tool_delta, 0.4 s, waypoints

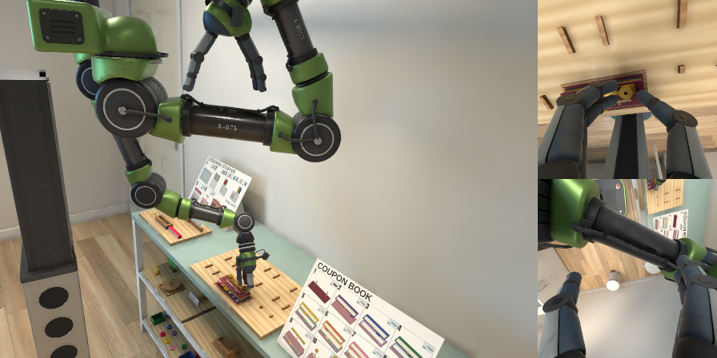R -77 79 715, 0 100 0, 86 0 51, 126, tips 0 -75 146, 12 74 147, -12 74 147. L -33 839 1099, -4 100 5, 39 6 -92, 26, tips 0 22 146, 12 -21 146, -12 -21 146. Base. Camera 1707, 2 35 93, 100 -6 0

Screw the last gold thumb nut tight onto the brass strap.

R500500500 L503498501498495401499t500501500i500499501m500500500 B500500500
